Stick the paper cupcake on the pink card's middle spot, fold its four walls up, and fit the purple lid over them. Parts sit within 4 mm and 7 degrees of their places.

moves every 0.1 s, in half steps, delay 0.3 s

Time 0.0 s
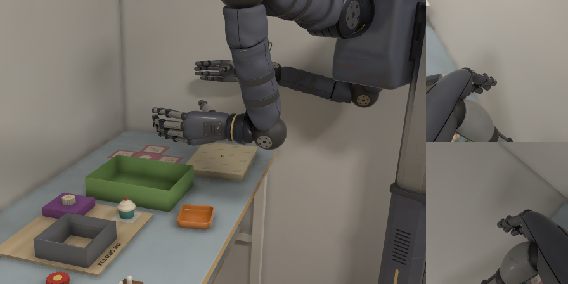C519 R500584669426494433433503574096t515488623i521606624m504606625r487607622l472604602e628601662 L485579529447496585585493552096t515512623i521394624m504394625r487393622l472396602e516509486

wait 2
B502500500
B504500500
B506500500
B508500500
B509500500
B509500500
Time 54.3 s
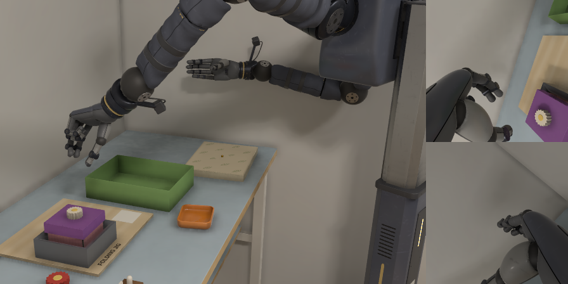C519 R493584675426494433433503574096t515488623i521606624m504606625r487607622l472604602e621601669 L430606520465589471572506431046t515484625i524422625m506423625r490460566l479461559e512506490

hold
hold
hold
hold
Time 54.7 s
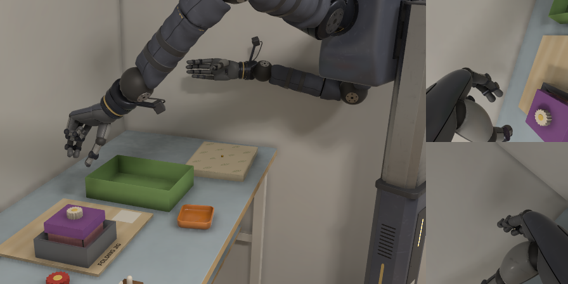C519 R493584675426494433433503574096t515488623i521606624m504606625r487607622l472604602e621601669 L430605520465589471572506431046t515484625i524422625m506423625r490460566l479461559e512506490

hold
hold
hold
hold
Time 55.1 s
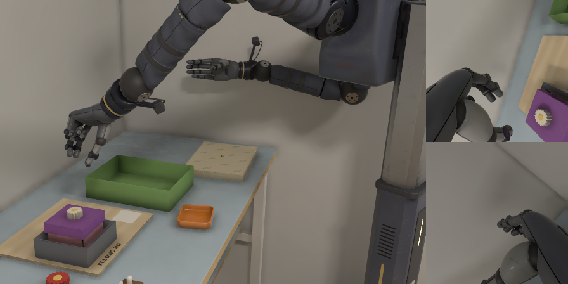C519 R493584675426494433433503574096t515488623i521606624m504606625r487607622l472604602e621601669 L430606520465589471572506431046t515484625i524422625m506423625r490460566l479461559e512506490

done
